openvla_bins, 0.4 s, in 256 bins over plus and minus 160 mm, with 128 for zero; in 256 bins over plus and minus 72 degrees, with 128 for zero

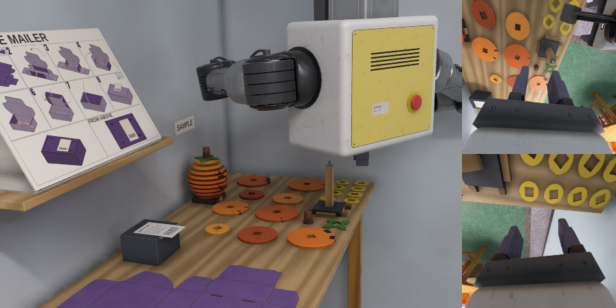R 426 17 1726, 5 97 24, 11 -24 96, 64. L 252 -131 1641, 8 94 33, 93 4 -35, 36. Base. Camera 592, -5 -97 -24

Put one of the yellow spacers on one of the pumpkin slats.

108 193 132 126 80 116 174 128 128 128 128 128 128 98 128 128 128
